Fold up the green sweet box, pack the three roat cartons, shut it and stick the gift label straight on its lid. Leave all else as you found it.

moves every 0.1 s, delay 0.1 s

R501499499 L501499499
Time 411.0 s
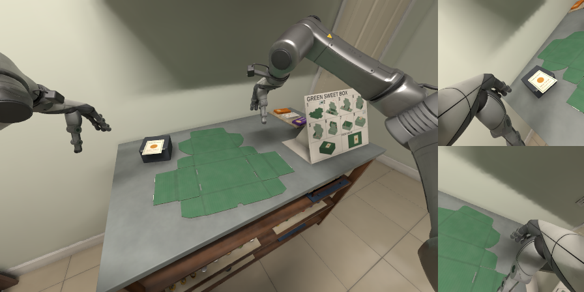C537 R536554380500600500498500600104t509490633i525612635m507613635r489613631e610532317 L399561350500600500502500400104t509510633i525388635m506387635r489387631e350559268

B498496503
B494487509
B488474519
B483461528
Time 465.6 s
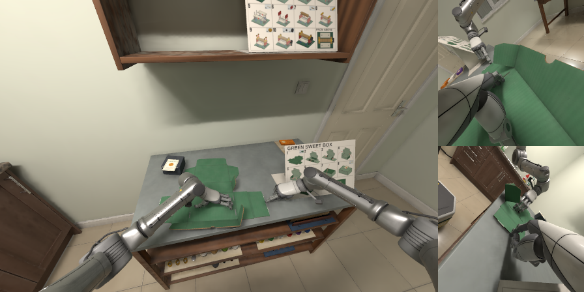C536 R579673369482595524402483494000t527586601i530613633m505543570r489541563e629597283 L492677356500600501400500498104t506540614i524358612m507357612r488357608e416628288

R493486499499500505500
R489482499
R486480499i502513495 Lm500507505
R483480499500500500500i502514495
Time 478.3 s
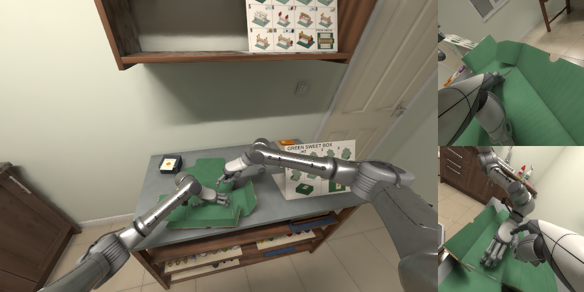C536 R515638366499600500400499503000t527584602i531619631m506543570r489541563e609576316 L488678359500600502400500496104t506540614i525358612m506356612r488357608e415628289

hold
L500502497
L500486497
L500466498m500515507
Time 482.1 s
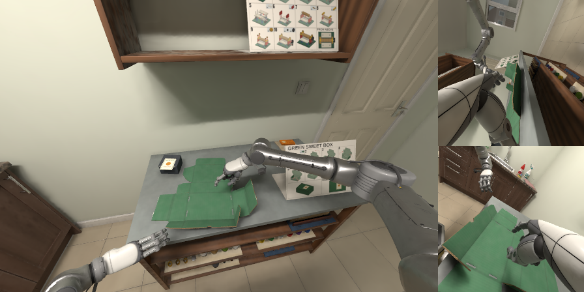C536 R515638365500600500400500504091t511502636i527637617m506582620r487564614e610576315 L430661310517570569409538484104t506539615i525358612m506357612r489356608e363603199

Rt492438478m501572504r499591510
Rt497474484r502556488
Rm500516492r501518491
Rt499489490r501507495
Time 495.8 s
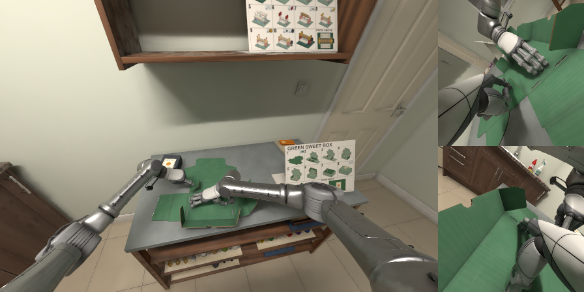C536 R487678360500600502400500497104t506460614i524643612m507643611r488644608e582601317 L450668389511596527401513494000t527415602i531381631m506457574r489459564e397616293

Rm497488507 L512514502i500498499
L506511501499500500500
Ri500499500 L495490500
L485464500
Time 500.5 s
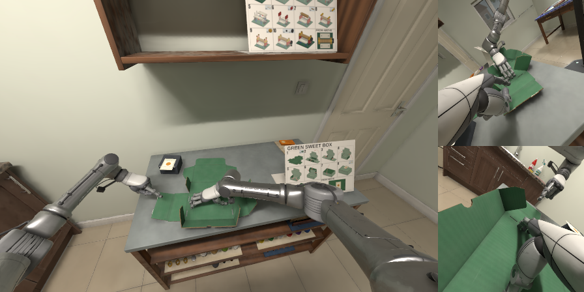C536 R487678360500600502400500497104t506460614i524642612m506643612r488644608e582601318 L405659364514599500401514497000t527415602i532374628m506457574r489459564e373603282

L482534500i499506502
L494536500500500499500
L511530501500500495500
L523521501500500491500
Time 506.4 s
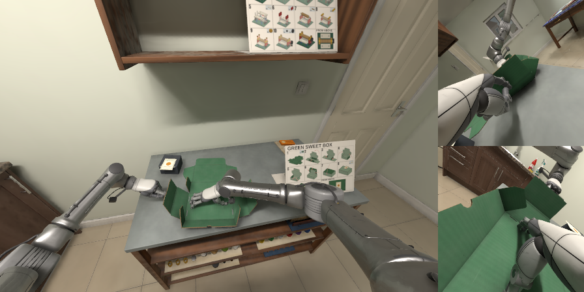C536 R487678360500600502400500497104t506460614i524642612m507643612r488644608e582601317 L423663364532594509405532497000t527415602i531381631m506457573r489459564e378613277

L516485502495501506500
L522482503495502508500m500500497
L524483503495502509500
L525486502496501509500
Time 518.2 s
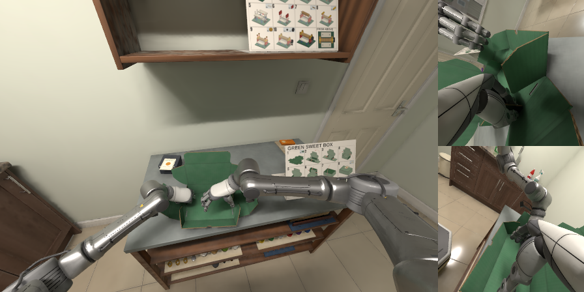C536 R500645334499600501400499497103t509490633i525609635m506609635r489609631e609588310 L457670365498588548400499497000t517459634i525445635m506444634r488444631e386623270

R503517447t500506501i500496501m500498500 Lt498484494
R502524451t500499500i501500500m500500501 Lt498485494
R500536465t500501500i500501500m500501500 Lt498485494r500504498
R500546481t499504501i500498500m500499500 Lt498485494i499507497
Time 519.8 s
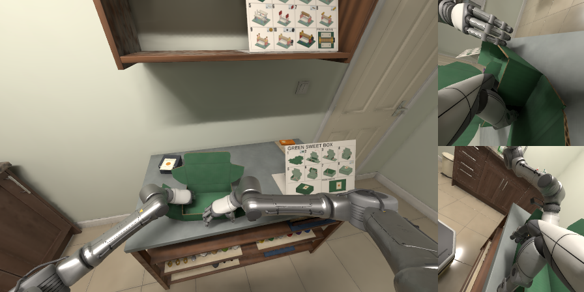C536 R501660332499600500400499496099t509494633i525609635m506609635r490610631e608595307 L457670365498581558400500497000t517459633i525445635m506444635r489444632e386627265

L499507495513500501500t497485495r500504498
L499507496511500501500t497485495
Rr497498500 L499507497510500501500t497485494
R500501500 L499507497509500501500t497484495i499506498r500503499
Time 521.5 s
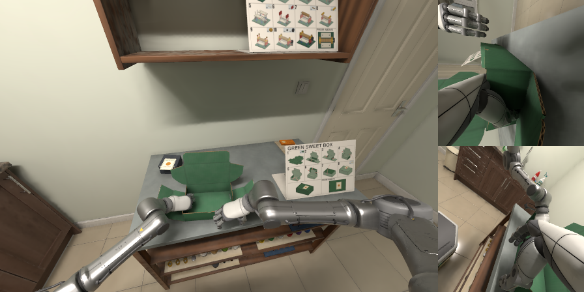C536 R519653326499599515400499494072t511507633i525595635m506595635r488596631e624590296 L457670365497568573400499497000t517459634i525445635m506444634r488445631e388632255

R551485503509498497500t500507500i500498500m500499500 Lt501485494
R549486509507499496500t500501500i500499500m500499500r500499500 Lt501484494
R548486513506499495500t500502500m500499500r500499500 Lt501484494
R548486513506499495500t500498500i500499500m500498500 Lt501485495
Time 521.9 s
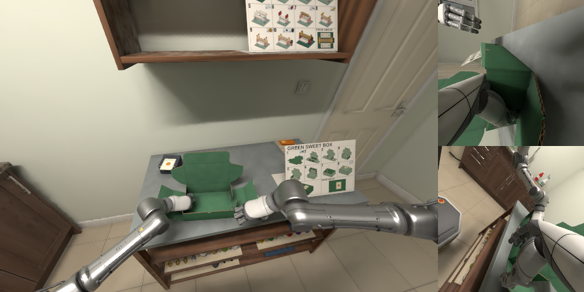C536 R538648329503597524400505493069t512510634i525594635m507595635r488594631e638576285 L457670365497568573400500497000t517459634i525445635m506444634r488445631e388632255

R549486513506500495500 Lt501485495
R549487513506500495500i500501500m500499500r500501500 Lt501485495
R540488521506500495500t500498500m500501500 Lt501484494
R529490532505500496500 Lt501484494i498508497
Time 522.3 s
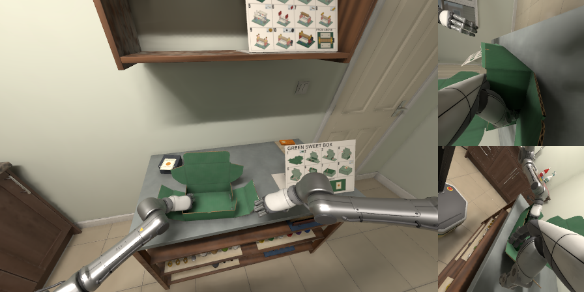C536 R559642338509594534401512493070t512508634i525594635m507594635r488595631e645561277 L457670365497568573400499497000t517459634i525445635m506444634r488445631e388632256

R512494543 Lt501484494
R499497549 Lt501485495
R490499552 Lt501485494m500503498
R490499553e477504537 Lt501485494
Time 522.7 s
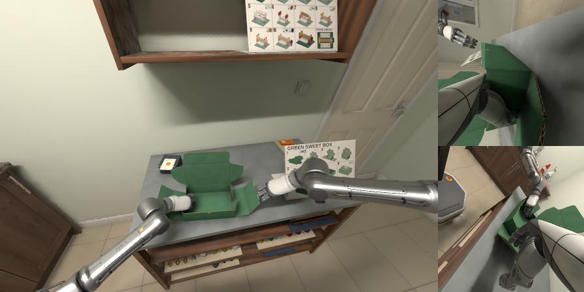C536 R559641358510593534401513493071t512507634i525595635m507595635r488595631e640561287 L457670365497568573400499497000t517459634i525445635m506444634r488445631e388632255

R492498546e479503531 Lt501485495
R494498537501500500500 Lt501485495m500503499
R496499521 Lt501485495
Lt501484494
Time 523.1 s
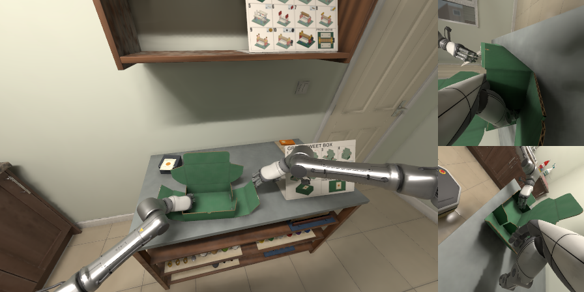C536 R557641371510593535401513493071t512507634i525595635m507595635r488595631e633562297 L457670365497568573400499497000t517459634i525445635m507444634r488445631e388632255

Lt501484495
Lt501484495
Lt501484495
R499500500 Lt501484494
R502504500t500502500i500498500m500498500r500498500 Lt501484494
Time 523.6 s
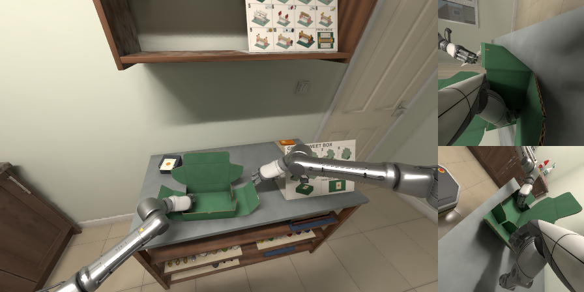C536 R557641371510593535401513493071t512507634i525595635m507595635r488595631e633562297 L457670365497568573400499497000t517459634i525445635m507444634r488445631e388632255

R510513500t500506500m500499500 Lt501484494
R513521499500500499500t500507500i500497500m500499500 Lt501485494
R505524499t500503500i500499500 Lt501485494
R494522498500500502500t499497500i500501500m500501500r500501500 Lt501485494
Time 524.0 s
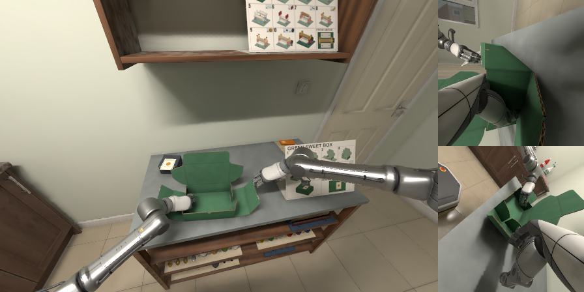C536 R561647371511593535401514493064t512513634i525592635m507594635r488593631e633565296 L457670365497568573400499497000t517459634i525445635m507444634r488445631e388632255

R489514499500500507500t499495500i500502500r500502500 Lt501484494
R488503499499500509500m500501500 Lt501485494
R485491498499500506500t499496500i500503500m500504500r500503500 Lt501485494
R482483498500500503500t500498500i500502500r500501500 Lt501485494
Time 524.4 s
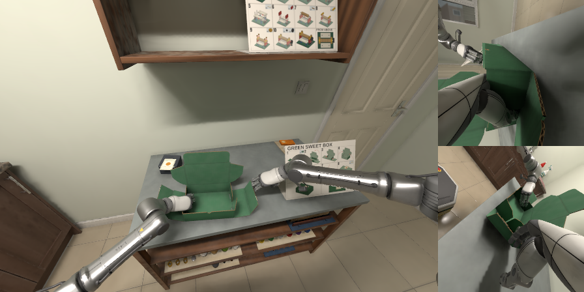C536 R556651371501594534400504493070t512508634i525594635m507593635r488595631e632569296 L457670365497568573400499497000t517459634i525445635m507444634r488445631e388632255

R480480498t499496500i500504500m500507500r500504500 Lt501484495
R480482499t500498500i500501500m500504500r500501500 Lt501484495
R479484498t499496500i500504500m500507500r500504500e494494509 Lt501484494
R475485498t500498500i500502500m500504500r500502500 Lt501484494
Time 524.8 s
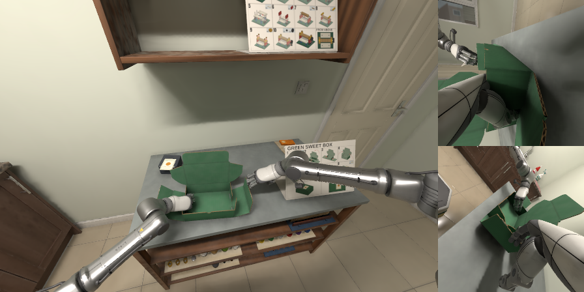C536 R549644370501594534400503493076t511505634i525597635m507598635r488598631e631567298 L457670365497568574400500497000t517459634i525445635m507445634r488446631e388632255

R465483497t499495500i500505500m499508500r500505500 Lt501484494
R457484497t499495500i500505500m499508500r500505500 Lt501484494
R455490497500500501500m499507500 Lt501484494
R458499497 Lt501484494
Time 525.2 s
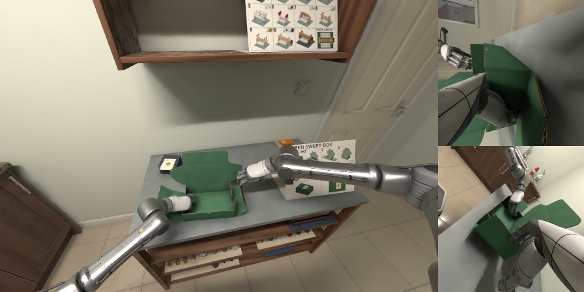C536 R533638369501594534400503493090t510499634i525603636m506607635r488604631e625568305 L457670365497568574400499497000t517459634i525445635m507445634r488446631e388632255

R463507497m500499500 Lt501484494
R468513497m501496500 Lt501484494
R472517497 Lt501484494
R478517497 Lt501484494i499508497
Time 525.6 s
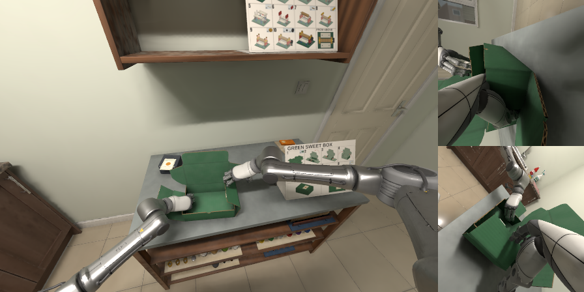C536 R519642368500594534400503493089t510498634i525602636m507605635r488604631e616576310 L457670365497568574400499497000t517459634i525445635m507445634r488446631e389632255

R487511498i500502499m500499500 Lt501484494
Lt501484494
Ri500503499 Lt501484494i498507497
Lt501484494
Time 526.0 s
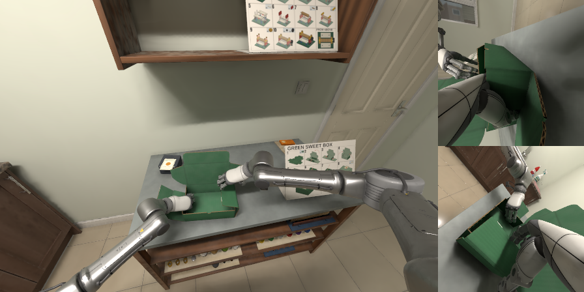C536 R516645368500594534400502493090t510498634i524604635m507604635r488604631e614579311 L457670365497567574400499496000t517459634i525445635m507445634r488446631e389632255

Lt501484494
Lt501484494
R499499499i501501500 Lt501484494
R499499498 Lt501484494
Ri501501501 Lt501484494
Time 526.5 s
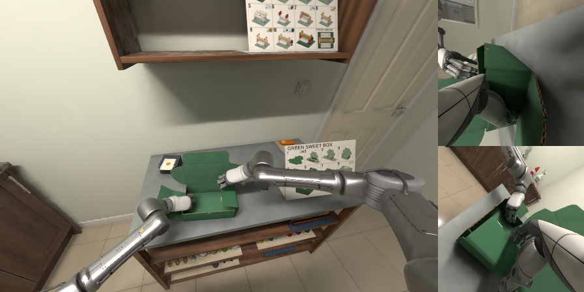C536 R516645368500594534400502493090t510498634i525604635m507604635r488604631e614579311 L457670365497568574400499496000t517459634i525445635m507445634r488445631e389632255

Lt501484494
Lt501484494m499503498
Lt501485494
R499505501i500500499 Lt501485494
R498512502500499499500 Lt501485495
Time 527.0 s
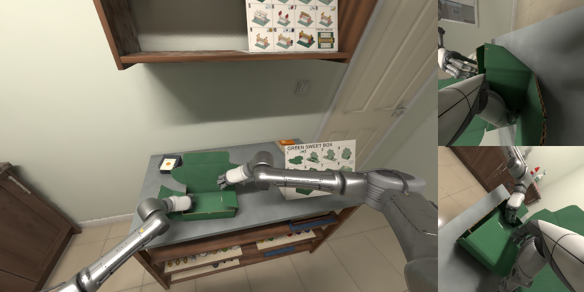C536 R516646368500594534400502493090t510498634i525604636m507604635r488604631e614579311 L457670365497568574400499496000t517459634i525445635m506445634r488445631e389632255

R497517502 Lt501485495i499506498
R495518500i500499500 Lt501485495
R495520500 Lt501485495
R496521499t500501500i500497501m500499500r500499500 Lt501485495
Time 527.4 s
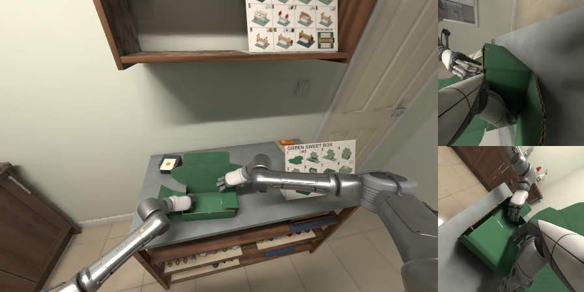C536 R515653368500594534400503492090t510498634i525604635m507604635r488604631e611583311 L457670365497568574400499496000t517459634i525445635m506445634r488445631e389632255

R497516500500500501500t501504500i500494500m500495500r500496500 Lt501485495
R497511499t501505500r500495500 Lt501485495
R497509499t501505500i500493500m500495500r500495500 Lt501485495
R497509499501500500500t501505500i500493501m500495500r500495500 Lt501485495
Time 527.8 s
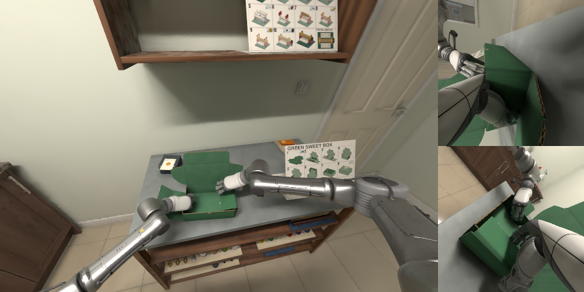C536 R513658368498594534400501492080t511503634i524600635m507599635r488599631e610587310 L457670365497568574400499496000t517459634i525445635m506445634r488445631e389632255

R497508500500500501500t500503500i500495501m500499500 Lt501485495
R497508500500500501500t500509500i500493501m500498500r500493500 Lt501485495m500502499
R497508500t501513500i500491500m500496500 Lt500485495
R498506499500500501500t501516500i500490500m500494500r500495500 Lt500485495
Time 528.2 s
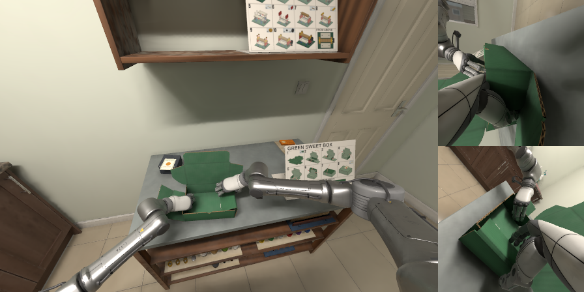C536 R512660368496594534400499492069t512510634i524594636m507596635r488593631e609589310 L457670365497568574400499496000t517459634i525445635m506445634r488445631e389632255

R499506499t500507500i500494500m500496500r500497500 Lt500485495
R499507499t500504500i500493500m500495500r500494500 Lt500485495
R498507499500500501500t500505500i500493500m500496500r500493500 Lt500485495
R498506500t500506499i500494500m500496500 Lt500485495
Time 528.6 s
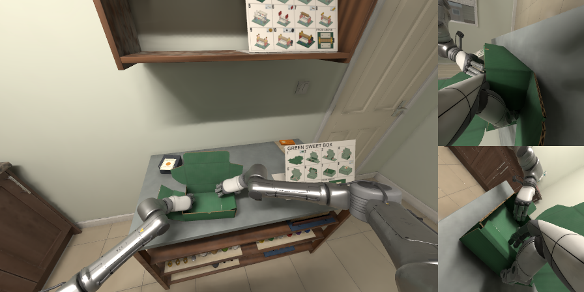C536 R511663368495594534400497492056t513516634i524587635m506589635r488586631e608591309 L457670365497568574400499496000t517459634i525445635m506445634r488445631e389632255

R499506500500500499500t500508499i500495500m500497500r500496500 Lt500485495
R499507500501500496500t500508499 Lt500485495
R500509500501500495500t500507499 Lt500485495
R501510500500500494500t500507499 Lt500485495
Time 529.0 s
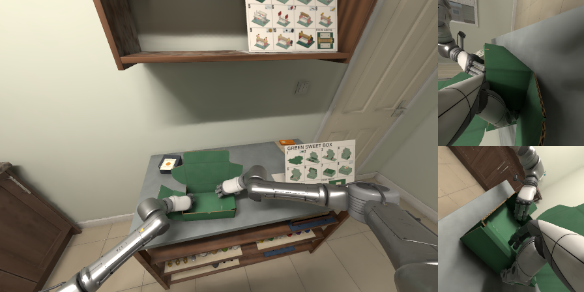C536 R511664368497594535400500492053t513517634i524586635m506586635r488582631e607592310 L457670365497567574400499496000t517459634i525445635m506444634r488445631e389632255

R501510500500500494500t500506499i501497500 Lt500485495
R502510500500500493500t499506499 Lt500485495
R503511500500501493500t500505500 Lt500485495
R504512500500501493500 Lt500485495
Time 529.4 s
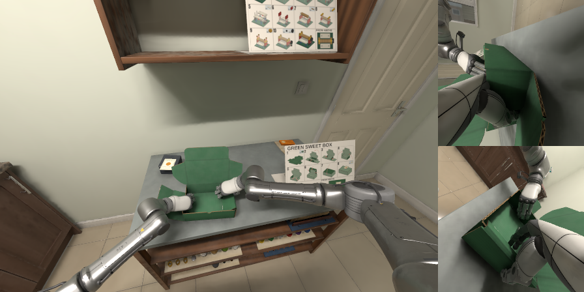C536 R511665369502594535401506492052t513518633i524585634m506586635r488582631e606592312 L457670365497567574400499496000t517459634i525445635m506444634r488445631e389632256

R506512500 Lt500485495
R508510500500500498500t500503500i501498501 Lt500485495
R509510500499500504500t500502500 Lt500485495
R510509500499500510500t499501500 L499507498t500485495
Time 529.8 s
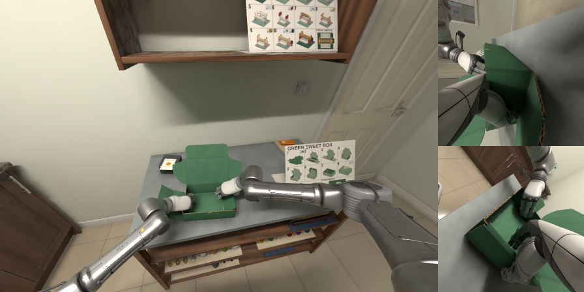C536 R513666369504594535401507492049t514521634i523585634m506586635r488582631e607592311 L457670365497568574400499496000t517459634i525445635m506444634r488445631e389632255

R510508500504501511500t499501500 Lt500485495
R506503500511501510500t500504499i501493500m500496499r500499500 Lt500485495
R502498498510501506500t500504499r500496500 Lt501485495i498507497
Rt500505500i500493500m500496500r500495500 Lt501485495
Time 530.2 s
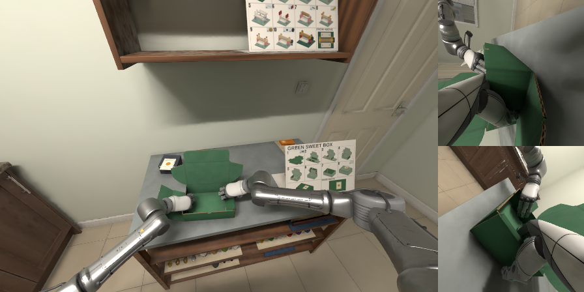C536 R515669368490590542401492493044t514523633i525583635m506584635r488581631e612598302 L457670365497567574400499496000t517459634i525445635m506444634r488445631e389632254

Rt500505499i499493499m500497500r500496500 Lt501485495i498508497
Rt500506499i499493499m500496500r500497500 Lt501485495
Rt500507499i499492499m500496500r500497500 L500500500500500500500t501486495
R500499499t500506499m500496500r500497500 Lt501485495
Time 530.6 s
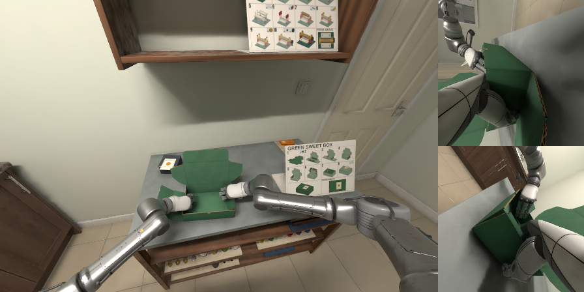C536 R515668368489589543401492493031t515531632i525577635m506578635r488575631e613598301 L457670365497568573400499496000t517459634i525445635m506444634r488445631e389632255

Rt500507499i500492499m500496500r500497500 Lt501485495
Rt500508498i500492498m500496499r500497500 Lt501485495
Rt500510498i499492498m500496499r500497500 Lt501486495
Rt499503500i500497500m500498500r500497500 Lt501486495
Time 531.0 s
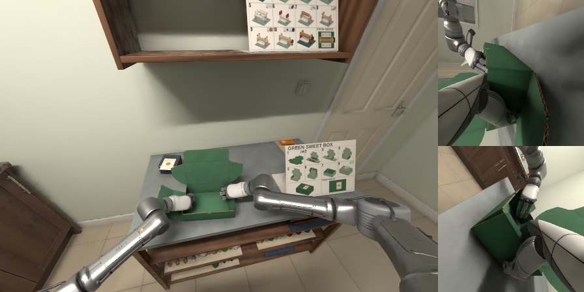C536 R515668368490589544401492493022t516534632i525571634m506573634r489571631e613598301 L457670365497568573400499497000t517459634i525445635m506444634r488445631e389632255

R500499498505501503500t499500501i500500501m500500501 L498504497503500500500t501486495
R502499498511502507500t499501500i500499501m500500501r500498500 L497507496504500499500t501486495
R504500497514502509500t499504499i500496499m500498500r500498500 L498507495t501486495
R504500497515502509500t500505499 L499507496503501500500t501485495
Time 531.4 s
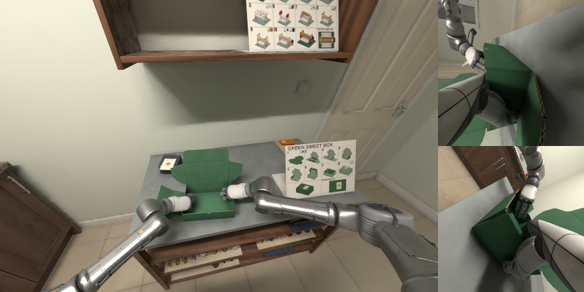C536 R515667368484583554401485493021t516534633i525571635m506572635r489570632e615606293 L457670364497567574400500496000t517460634i525445635m506444634r488445631e389632254

R502501498515502509500t500505499i499495499 L499505497t501485495
R502501498515502508500t500505499i499495499m500499500r500496499 L499503497t501485495
R501505498511502502500t500506498m500498499 L499503498t501485495
R500510498506501495500t500508497i500496499r500496499 Lt501485495
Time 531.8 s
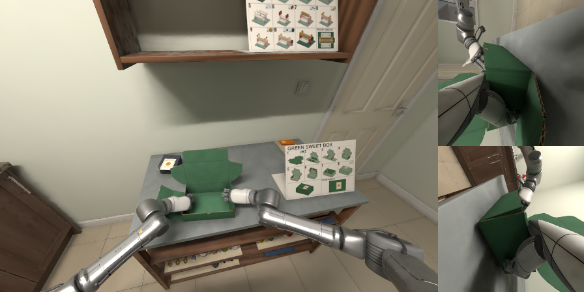C536 R516668368479570568403478493016t516536633i524567634m506570634r489568632e614618280 L457670364497566575400500497000t517460634i525445635m506444634r488445632e388632254

R498508499503500490500t499505498i500498499 Lt501485495
R498508499502500486500t499506498 Lt501485495
R498508499503500485500t499506498i500498499 Lt501485495
R498509499503500486500t499508498i500496499m500498500r500498499 Lt501485495
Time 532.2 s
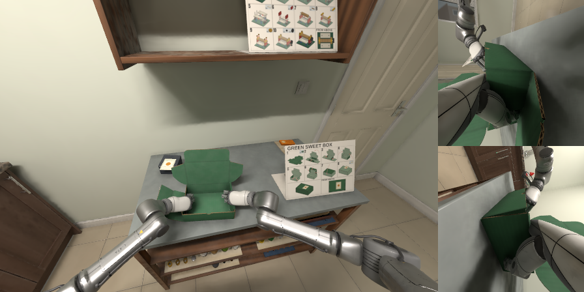C536 R516669368488572569401492492014t517538632i524567634m506569634r489566631e611618283 L457670365497566575400500496000t517460634i525445635m506444634r488445632e389632254

R498509499503500490500t499507498 Lt501485495
Rt500507498i499494499r500499500 Lt501485495
Rt500508498m500499500 Lt501485495
Rt500508498 Lt501485495
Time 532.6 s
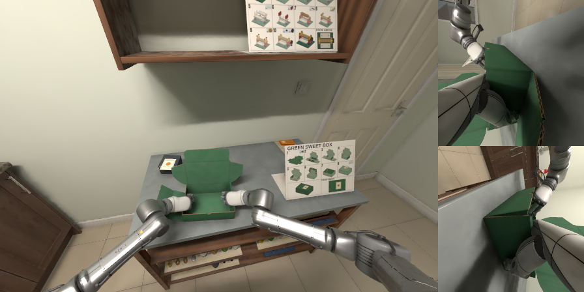C536 R516669368496572569400502492013t517538632i524566634m506567634r489565631e610618285 L457670365497566575400500496000t517460634i525445635m506444634r488445632e389632254

Rt500512496i500493498m500498499r500499500 Lt501485495
R501503499502501502500t502524490i499486495m500495498r500497499 Lt501485495
R501499499501500505500t503530487i498483494m500493498r500496499 Lt501485495
R501496499501500508500t503530486i498483493m500494498 Lt501485495
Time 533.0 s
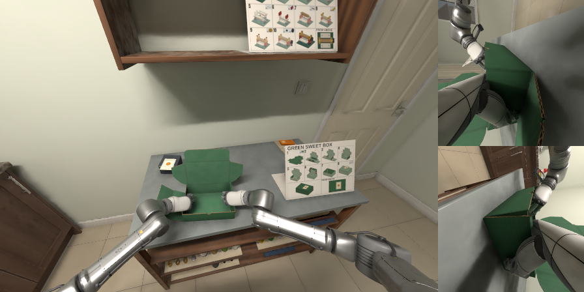C536 R516669368494572569400498493005t517541632i524561633m506562632r489562630e610618284 L457670364497566575400500496000t517460634i525445635m506444634r488445632e389632254

R500495499502500511500t503531485i498485494m500495499r500497499 Lt501485495
R500496499501499514500t503533484i498485494m500494499 Lt501485495
R501497498501498517500t504534483i498484494m500493498r500496499 Lt501485495
R502498499501498518500t504537481i498483493m499492497r500495498 Lt501485495
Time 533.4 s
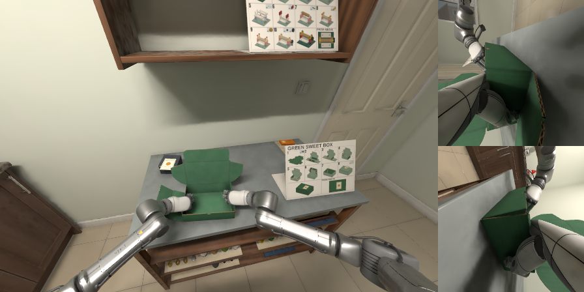C536 R516668368481571568402480494004t517540633i523559633m507562634r489564631e613619280 L457669364497566575400500496000t517460634i525445635m506444634r488445632e389632253

R502499499501499517500t504537480r500493497 Lt501485495
R502499499501499512500t505538480i499485493 Lt501485495i499507497
R501499499502498507500t505538480 Lt501485495
R500499500t504538480i499486493m500491495 Lt501485495
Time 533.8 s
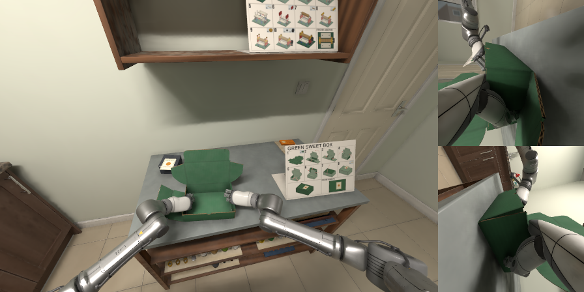C536 R516668368473569568405469494004t517540633i526558634m506562634r489566632e614619278 L457669364497565576400500496000t517460634i525446635m506444634r488445632e389632253

Rt504538480i496487494 Lt501485495
Rt504535482i496488494r500492497 Lt501486495i498506497m501501499
R500501499502499499500t503528488i498492497m499493497r500493497 L499504499t501487496
R499502499503499494500t502522491i500495498m499495497 L499503499t501487496i498505498m500501500
